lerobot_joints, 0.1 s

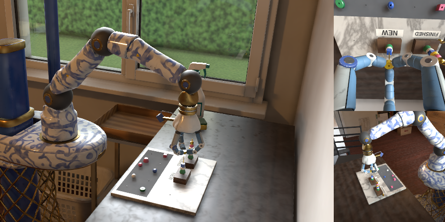R joints 11 37 6 74 -4 69 -70, 603 -74 111, 0 0 -100, 43 90 0, 14, tips 0 -16 132, 13 7 132, -13 7 132. Torso joints 535. Base. Camera 912 -1183 731, -30 88 -38, 94 35 6
{"j1.pos": 11.2, "j2.pos": 36.9, "j3.pos": 5.6, "j4.pos": 73.8, "j5.pos": -3.6, "j6.pos": 69.2, "j7.pos": -70.0, "grip.pos": 10, "thumb_x.pos": 0.0, "thumb_y.pos": -15.5, "thumb_z.pos": 131.7, "index_x.pos": 12.7, "index_y.pos": 6.7, "index_z.pos": 131.9, "middle_x.pos": -12.7, "middle_y.pos": 7.2, "middle_z.pos": 131.8, "t1.pos": 535.1, "forward.pos": 0.0, "left.pos": 0.0, "turn_left.pos": 0.0}

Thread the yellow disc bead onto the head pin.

{"j1.pos": 11.2, "j2.pos": 37.2, "j3.pos": 5.6, "j4.pos": 74.3, "j5.pos": -3.6, "j6.pos": 68.4, "j7.pos": -69.9, "grip.pos": 0, "thumb_x.pos": 0.0, "thumb_y.pos": -13.1, "thumb_z.pos": 130.3, "index_x.pos": 9.1, "index_y.pos": 5.1, "index_z.pos": 129.8, "middle_x.pos": -10.4, "middle_y.pos": 6.2, "middle_z.pos": 129.5, "t1.pos": 535.1, "forward.pos": 0.1, "left.pos": 0.0, "turn_left.pos": 0.0}
